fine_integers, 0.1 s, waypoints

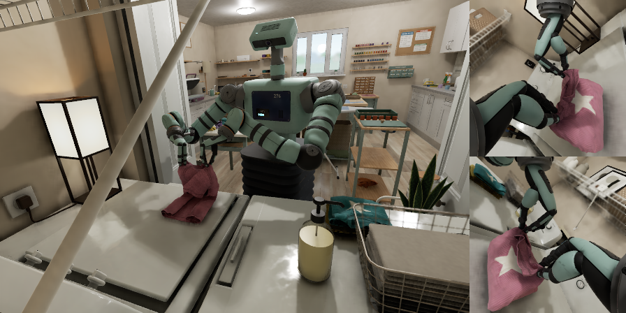R 485 -161 159, 28 25 -93, 50 79 36, 0, tips 13 31 105, 19 41 105, 2 40 105. L 452 -71 160, 34 0 -94, -84 44 -30, 0, tips 13 -27 105, 18 -39 104, 4 -40 105. Base. Camera 1015 464 470, -76 -55 -35, -57 82 -6
48469,-16103,15914,8332,27830,4838,0,1253,3073,10501,1863,4127,10527,181,3975,10530,45235,-7135,15972,-14964,24117,-2655,0,1277,-2693,10518,1780,-3904,10431,396,-3970,10528,0,0,0

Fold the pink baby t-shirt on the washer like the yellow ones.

51741,-14824,14030,8390,27820,4844,0,1568,5772,9220,1553,2351,9629,429,3169,10075,48617,-5735,14119,-14990,24164,-2653,0,1377,-4072,10086,1679,-3148,10089,348,-3630,10320,34,20,10
